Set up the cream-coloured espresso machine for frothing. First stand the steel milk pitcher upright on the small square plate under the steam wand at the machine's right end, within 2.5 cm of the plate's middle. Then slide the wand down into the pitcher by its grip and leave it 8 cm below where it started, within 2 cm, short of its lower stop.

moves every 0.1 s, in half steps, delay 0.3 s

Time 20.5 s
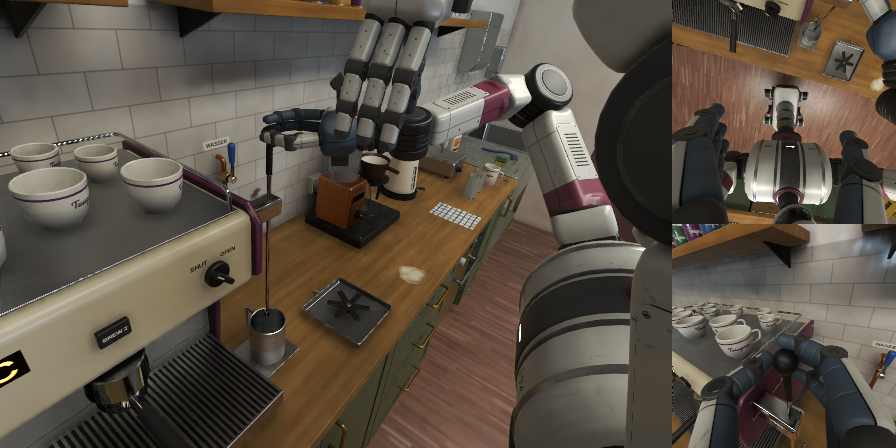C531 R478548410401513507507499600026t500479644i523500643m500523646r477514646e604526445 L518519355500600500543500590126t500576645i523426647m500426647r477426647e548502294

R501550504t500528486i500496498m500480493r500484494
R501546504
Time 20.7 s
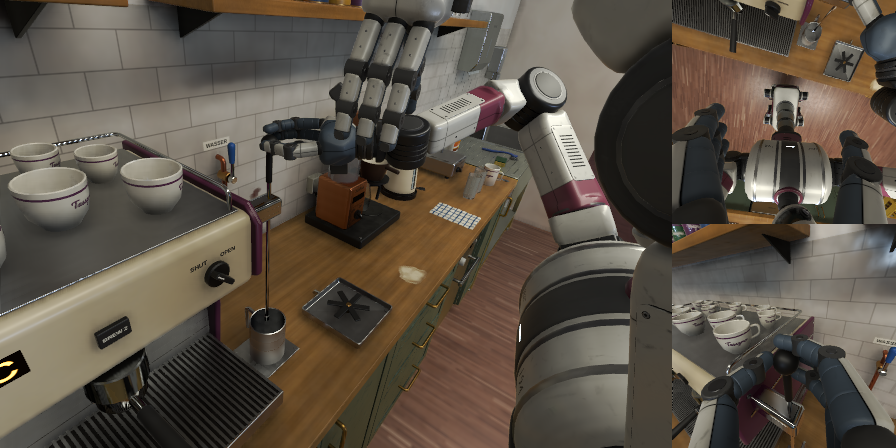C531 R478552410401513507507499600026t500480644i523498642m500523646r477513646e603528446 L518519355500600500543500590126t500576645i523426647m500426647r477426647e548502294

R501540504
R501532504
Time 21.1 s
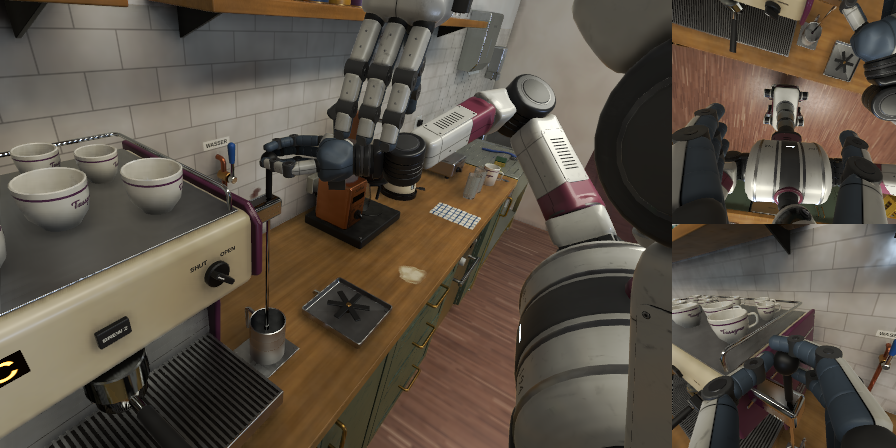C531 R478559410401513507507499600025t500481644i523493639m500523646r477513646e600532448 L518519355500600500543500590126t500576645i523426647m500426647r477426647e548502294

hold
Rt500514494m500489497r500492497
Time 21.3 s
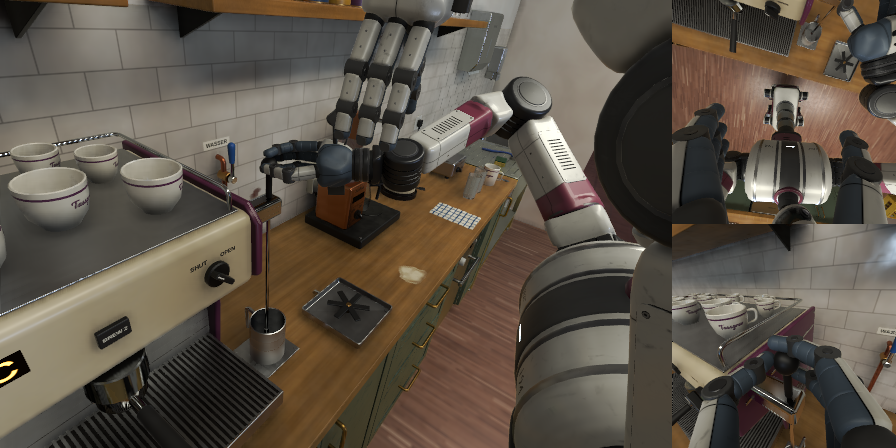C531 R478562410401513507507499600025t500481644i523492639m500523646r477513646e599534449 L518519355500600500543500590126t500576645i523426647m500426647r477426647e548502294

Rt500501500m500499500r500499500
Rt500499500i500502500m500501500r500501500
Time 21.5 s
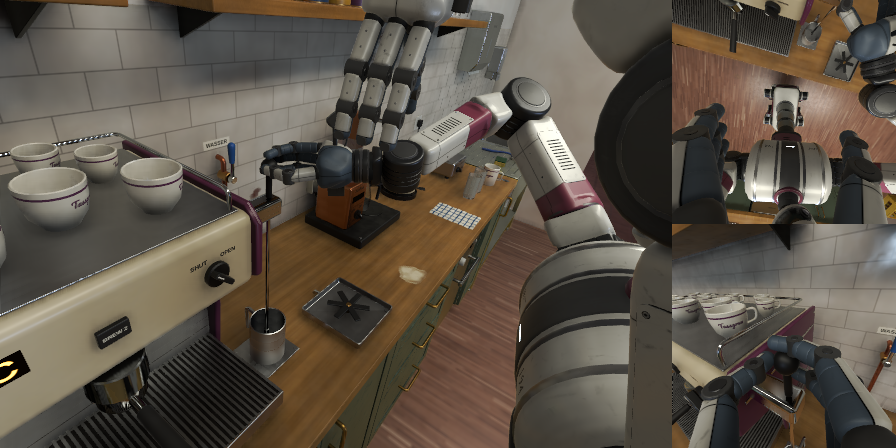C531 R478562410401513507507499600025t500481644i523492639m500523646r477513646e599534449 L518519355500600500543500590126t500576645i523426647m500426647r477426647e548502294

R501512504t500498500i500503500m500503500r500503500
Rt500497500i500505501m500504500r500504500
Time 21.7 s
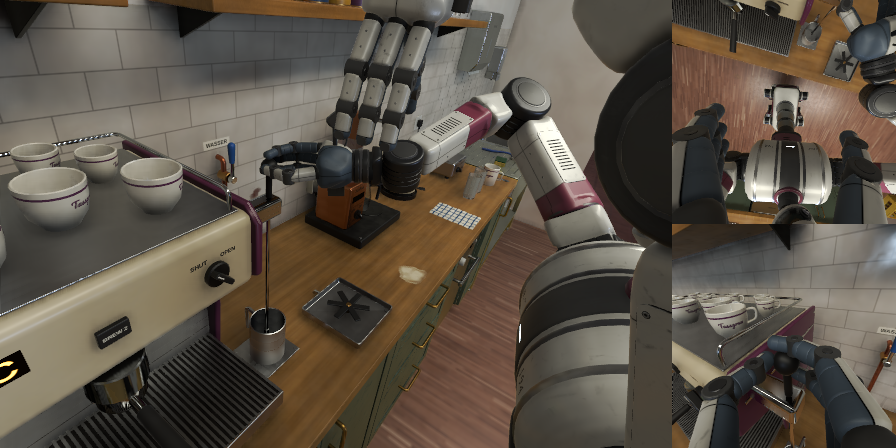C531 R478562410401513507507499600025t500480644i523492639m500523646r477513646e599534449 L518519355500600500543500590126t500576645i523426647m500426647r477426647e548502294

Rt500493500i500516504m500508500r500511500
Rt500482499i500538506m500515500r500519500
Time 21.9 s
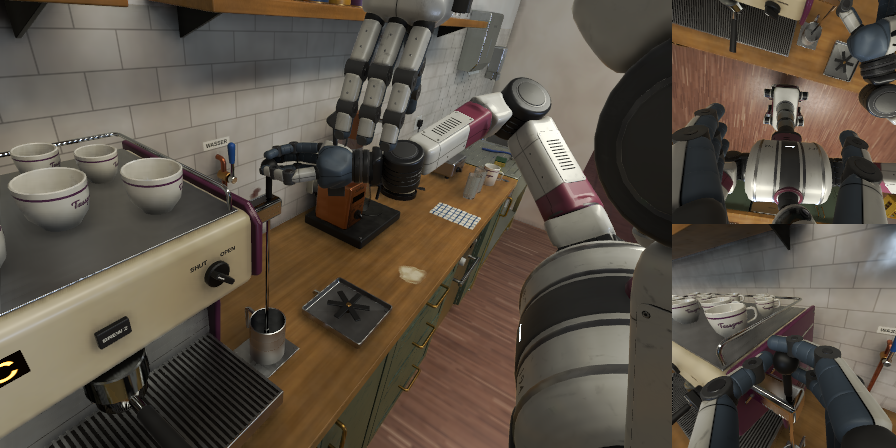C531 R479562410401513507507499600027t500479644i523492639m500524646r477514646e599534449 L518519355500600500543500590126t500576645i523426647m500426647r477426647e548502294

Rt500478500i500552506m500519500r500523500
Rt500485500i500551504m500513500
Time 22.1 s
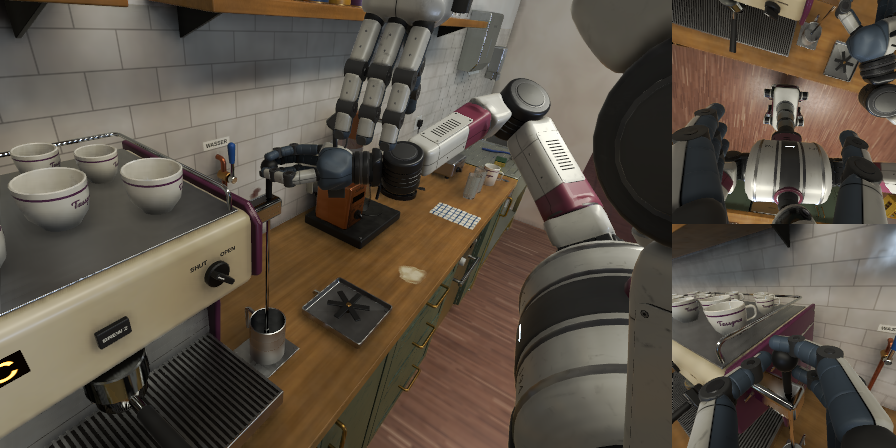C531 R479563410401514507507500600032t500477645i523494639m500526646r477516646e599534450 L518519355500600500543500590126t500576645i523426647m500426647r477426647e548502294

Rt500493500i500525501m500505500
Ri500504501m500498500
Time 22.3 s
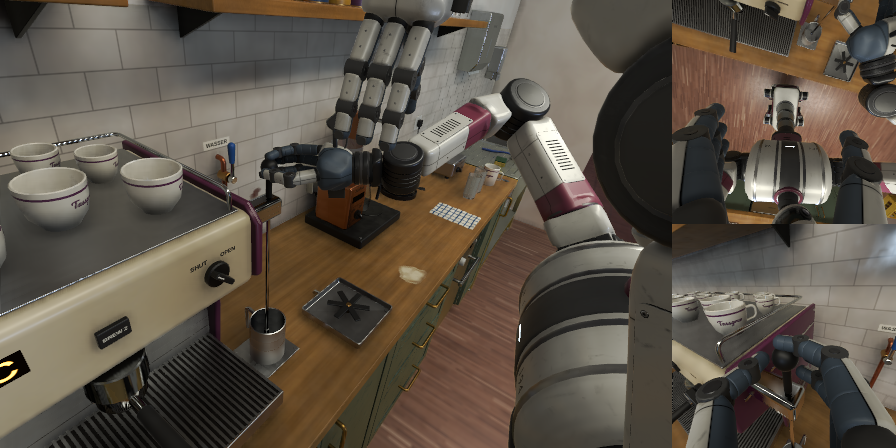C531 R479563410401514507507500600043t500472645i523503641m500532647r477524646e599534450 L518519355500600500543500590126t500576645i523426647m500426647r477426647e548502294

Ri500494501
R506498498
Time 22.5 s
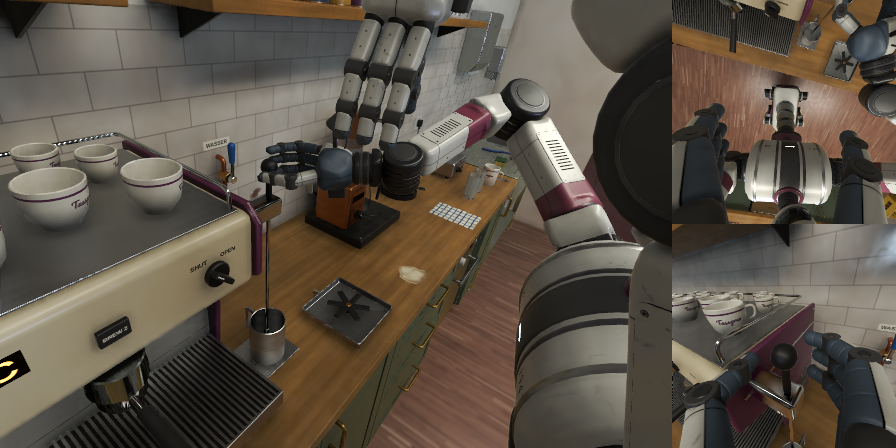C531 R479563410401514507507500600062t500461645i523531646m500541647r477534647e599534450 L518519355500600500543500590126t500576645i523426647m500426647r477426647e548502294

R515496500
R529490500
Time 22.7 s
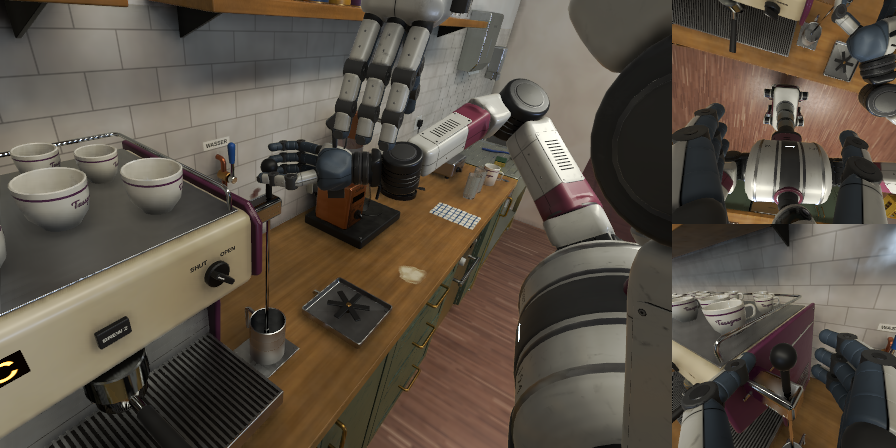C531 R479563410401514507507500600068t500458645i523547646m500543647r477540646e599534450 L518519355500600500543500590126t500576645i523426647m500426647r477426647e548502294

R543484498
R555478496
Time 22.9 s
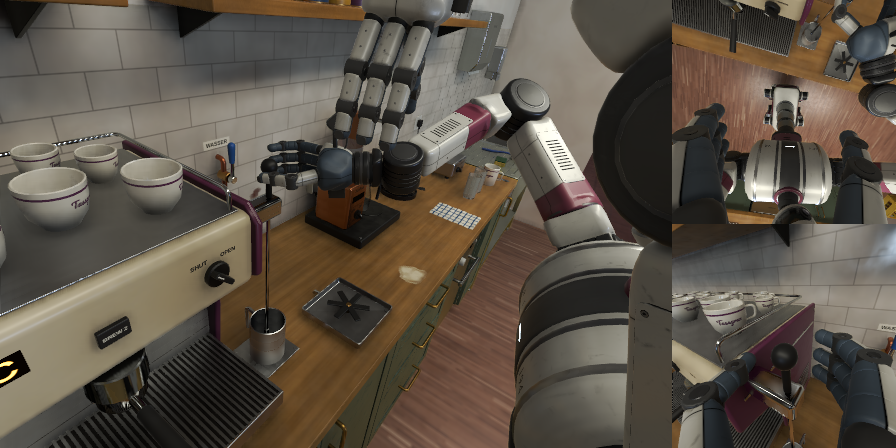C531 R479563410401514507507500600066t500458645i523542646m500541647r477541646e600534450 L518519355500600500543500590126t500576645i523426647m500426647r477426647e548502294

R563476496
R561478496
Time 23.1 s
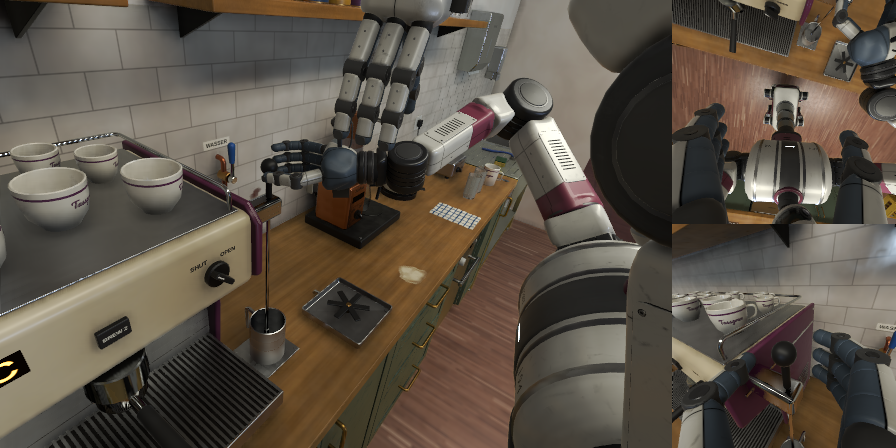C531 R481563410401514507507500600066t500458645i523541647m500541647r477541646e602534450 L518519355500600500543500590126t500576645i523426647m500426647r477426647e548502294

R551482497
R539486499e538504508
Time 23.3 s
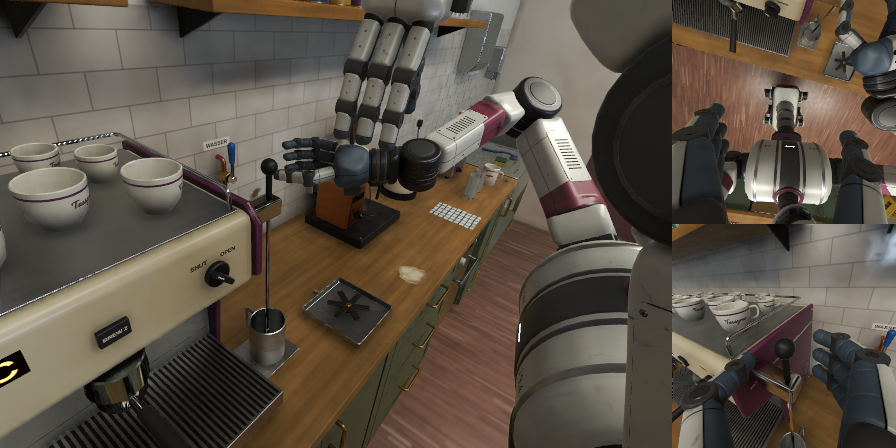C531 R487560410401514507507500600066t500458645i523541647m500541647r477541646e607533451 L518519355500600500543500590126t500576645i523426647m500426647r477426647e548502294

R527490498
R516494499
